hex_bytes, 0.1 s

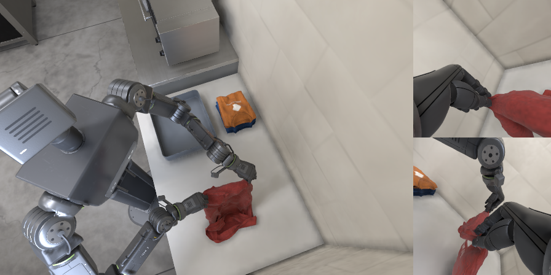R -65 949 142, 37 90 21, 79 -43 45, 1, tips 12 30 106, 19 43 106, 3 43 107, -11 39 103, -24 40 92. L 128 950 213, 28 95 -14, -85 31 42, 0, tips 13 -33 106, 19 -43 106, 2 -40 105, -10 -38 102, -23 -40 92. Base. Camera 1208, -5 92 40, 100 5 0

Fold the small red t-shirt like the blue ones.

7768327617C87FF808FFF80080080080080080080080080080080080080080080085875478B854808856FFF800800800800800800800800800800800800800800800800800800
